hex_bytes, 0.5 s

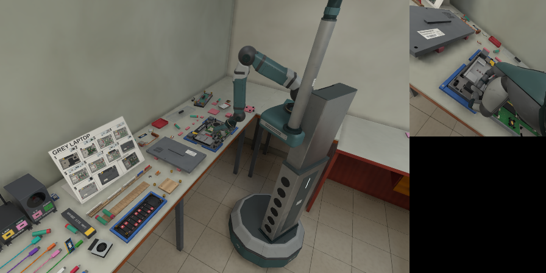R 133 902 1210, -4 99 -15, -87 4 50, 5, tips 18 32 107, 18 60 108, 7 45 62. Base. Camera 1737, 3 58 81, 100 -5 0

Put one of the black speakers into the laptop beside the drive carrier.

7DE8058C67FF7F8808FFF800800800800800800800800800800800800
